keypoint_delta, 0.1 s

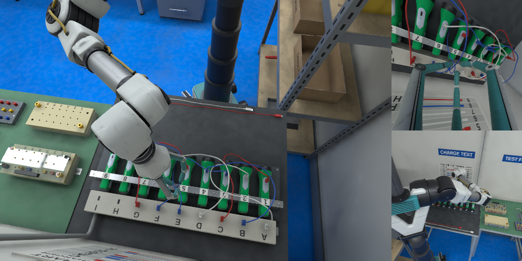R -57 639 129, 27 95 -13, 92 -29 -25, 21, tips 0 -17 200, 15 9 200, -15 8 200. Base. Camera 1594, 0 91 42, 100 0 0

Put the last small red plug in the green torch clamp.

R550507545517498511513494503t500501500i500500500m501500500 B500500500
